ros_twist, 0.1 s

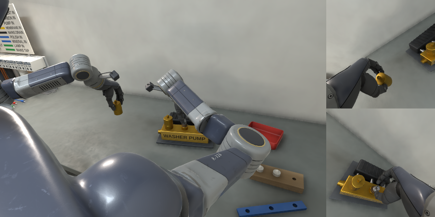R 618 26 115, 0 0 -100, 100 9 0, 20, tips 15 29 124, 24 64 126, 6 65 125, -10 40 67, -21 39 60. L 511 286 178, 0 0 -100, -97 -26 0, 31, tips 16 -24 124, 24 -70 125, 6 -70 125, -11 -43 56, -22 -42 51. Base. Camera -1 -334 594, 69 51 -51, 54 -84 -11

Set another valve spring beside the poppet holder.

right_twist: {linear: {x: -0.003, y: -0.005, z: -0.017}, angular: {x: 0.00, y: 0.00, z: 0.00}}
right_gripper: {position: 0.012}
right_thumb: {thumb_x: 0.001, thumb_y: 0.020, thumb_z: 0.000}
right_index: {index_x: 0.000, index_y: -0.035, index_z: 0.000}
right_middle: {middle_x: 0.000, middle_y: -0.023, middle_z: 0.000}
right_ring: {ring_x: 0.000, ring_y: 0.000, ring_z: 0.000}
right_little: {little_x: 0.000, little_y: 0.000, little_z: 0.000}
left_twist: {linear: {x: 0.000, y: 0.000, z: 0.000}, angular: {x: 0.00, y: 0.00, z: 0.00}}
left_gripper: {position: 0.015}
left_thumb: {thumb_x: 0.000, thumb_y: 0.000, thumb_z: 0.000}
left_index: {index_x: 0.000, index_y: 0.000, index_z: 0.000}
left_middle: {middle_x: 0.000, middle_y: 0.000, middle_z: 0.000}
left_ring: {ring_x: 0.000, ring_y: 0.000, ring_z: 0.000}
left_little: {little_x: 0.000, little_y: 0.000, little_z: 0.000}
cmd_vel: {linear: {x: 0.000, y: 0.000}, angular: {z: 0.00}}
